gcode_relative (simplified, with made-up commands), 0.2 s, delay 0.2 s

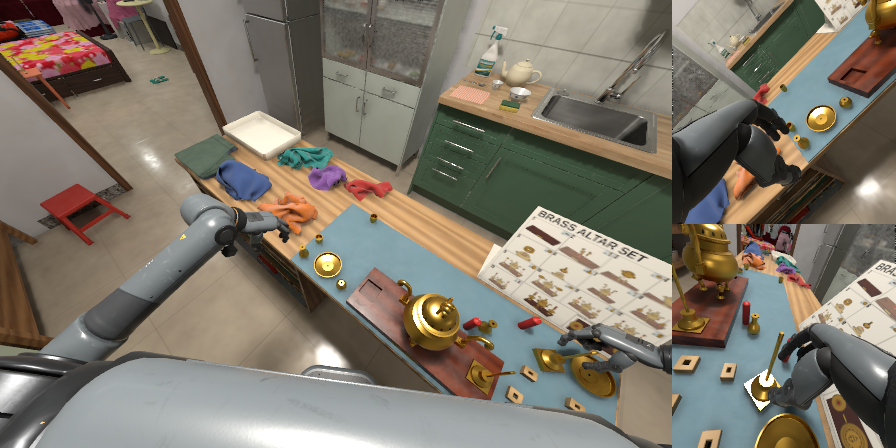R 282 -610 99, -16 32 -93, 85 53 4, 29, tips 17 16 123, 26 77 125, 6 44 74, -13 40 67. L 455 233 214, 0 1 -100, -70 71 1, 52, tips 17 -12 123, 27 -81 125, 6 -81 125, -13 -40 66. Base. Camera 125 8 772, 60 7 -80, 11 -99 0

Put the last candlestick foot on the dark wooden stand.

T1 G91 G1 X-0.3 Y1.2 Z-3.2 A0.0 B0.0 C0.0 S28.4
T2 G91 G1 X0.0 Y0.0 Z0.0 A0.0 B0.0 C0.0 S52.4
